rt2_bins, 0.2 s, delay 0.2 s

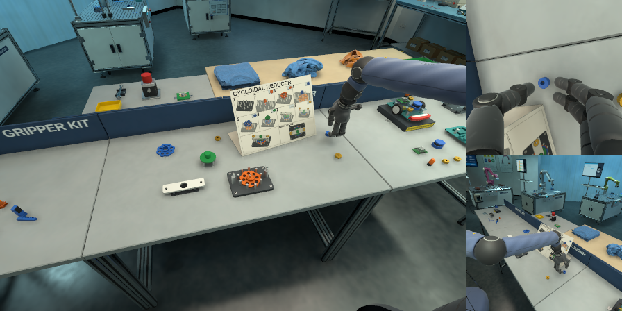R 893 -704 62, 29 -16 -94, -93 16 -32, 34, tips 0 -29 176, 15 27 178, -15 27 178. Base. Head -13 44. Camera 136 -28 743, 70 -16 -70, -23 -97 -1

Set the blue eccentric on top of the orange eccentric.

0 132 126 123 142 145 89 197 128 128 128 128 128 128 128 128 128 128 128 128 128 128
